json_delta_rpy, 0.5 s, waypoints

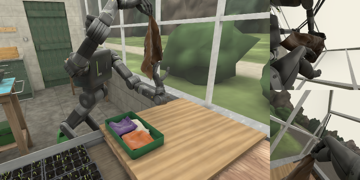R 448 12 1455, 66 10 -75, 75 1 66, 0, tips 14 40 125, 22 50 126, 3 51 125, -12 47 122, -27 49 109. L 532 30 1144, 34 61 72, 74 30 -60, 48, tips 15 -15 124, 21 -78 126, 4 -78 125, -13 -79 122, -27 -81 109. Base. Camera 756 -984 1379, -37 86 -36, 92 38 -4

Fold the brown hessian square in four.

{"right": {"position": {"x": 0.1, "y": 0.2, "z": -0.1}, "thumb": {"thumb_x": 2.3, "thumb_y": 15.4, "thumb_z": -5.3}, "index": {"index_x": -1.4, "index_y": -8.1, "index_z": -2.8}, "middle": {"middle_x": 0.5, "middle_y": -2.7, "middle_z": -1.5}, "little": {"little_x": 0.1, "little_y": 0.0, "little_z": 0.0}}, "left": {"position": {"x": -0.1, "y": 0.3, "z": 23.3}, "rotation": {"roll": -0.1, "pitch": -0.2, "yaw": 0.2}, "grip": 0.49, "thumb": {"thumb_x": 0.1, "thumb_y": 0.3, "thumb_z": 0.0}, "index": {"index_x": 0.0, "index_y": 0.2, "index_z": 0.3}, "middle": {"middle_x": 0.0, "middle_y": 0.1, "middle_z": 0.0}, "ring": {"ring_x": -0.1, "ring_y": -0.5, "ring_z": 0.0}, "little": {"little_x": 0.1, "little_y": 0.1, "little_z": 0.0}}}
